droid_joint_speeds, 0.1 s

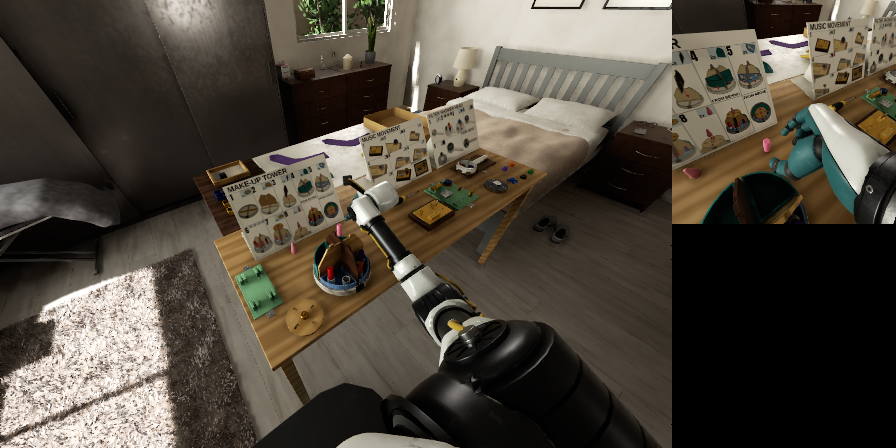R joints 19 33 88 20 -63 59, 557 -484 185, 38 34 -86, 65 -76 -1, 26, tips 15 19 124, 16 75 126, 6 44 74, -10 41 66, -21 39 60. Torso joints 433. Base. Head -34 43. Camera 39 -92 743, 61 -39 -69, -56 -83 -3

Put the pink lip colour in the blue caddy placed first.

[0.35, -0.11, -0.84, 0.51, 0.55, -0.85, 0.73, 0.000, 0.000, 0.000, 0.000, 0.000, 0.000, 0.000, 0.000, 0.000, 0.000, 0.000, 0.000, 0.000, 0.000, 0.000, 0.000, 0.000, 0.000, 0.00, 0.00, 0.00]
